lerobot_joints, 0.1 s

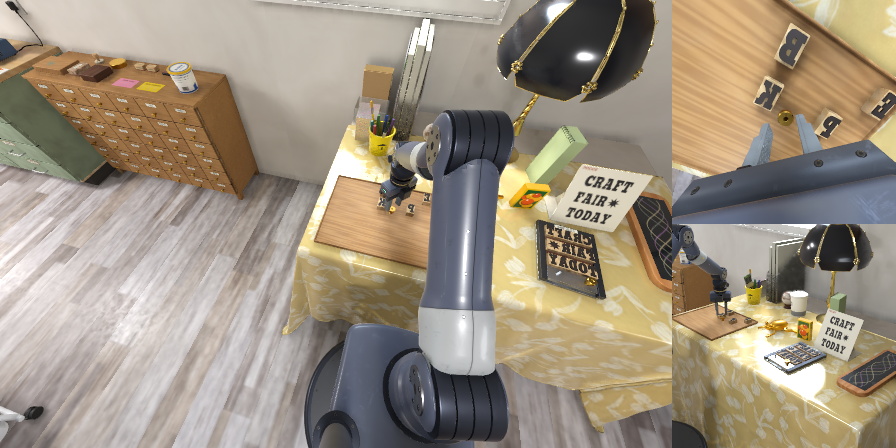R joints -13 59 69 0 52 -32, 591 125 55, 1 -1 -100, 71 -71 1, 36. Torso joints 498. Base. Camera 10 173 751, 54 15 -83, 26 -96 0
{"j1.pos": -13.4, "j2.pos": 58.7, "j3.pos": 68.9, "j4.pos": -0.4, "j5.pos": 52.0, "j6.pos": -31.5, "grip.pos": 33, "t1.pos": 497.8, "forward.pos": 0.0, "left.pos": 0.0, "turn_left.pos": 0.0}

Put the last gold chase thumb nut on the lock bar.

{"j1.pos": -13.3, "j2.pos": 58.6, "j3.pos": 69.1, "j4.pos": -0.5, "j5.pos": 52.0, "j6.pos": -32.0, "grip.pos": 33, "t1.pos": 497.8, "forward.pos": -0.1, "left.pos": -0.2, "turn_left.pos": 0.0}
